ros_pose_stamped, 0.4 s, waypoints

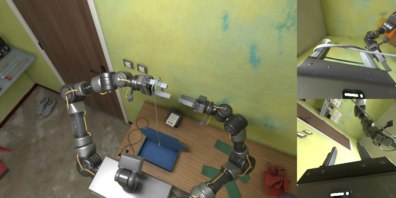R 517 -78 849, 1 100 0, -75 1 66, 60. L 420 -26 1024, 0 -100 9, 21 -9 -97, 94. Base. Camera -61 -196 1793, 46 25 -85, 41 -91 -5
right_pose: {position: {x: 0.5172, y: -0.0779, z: 0.8493}, orientation: {x: -0.290, y: 0.645, z: 0.642, w: 0.297}}
right_gripper: {position: 0.0604}
left_pose: {position: {x: 0.4197, y: -0.0255, z: 1.0239}, orientation: {x: 0.069, y: 0.672, z: -0.733, w: 0.079}}
left_gripper: {position: 0.0937}
base: {forward: 0.0000, left: 0.0000, turn_left: 0.000}

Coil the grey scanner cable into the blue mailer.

right_pose: {position: {x: 0.4442, y: -0.0796, z: 0.7200}, orientation: {x: -0.408, y: 0.578, z: 0.576, w: 0.409}}
left_pose: {position: {x: 0.4096, y: -0.0217, z: 1.0530}, orientation: {x: 0.032, y: 0.692, z: -0.720, w: 0.038}}
left_gripper: {position: 0.0946}
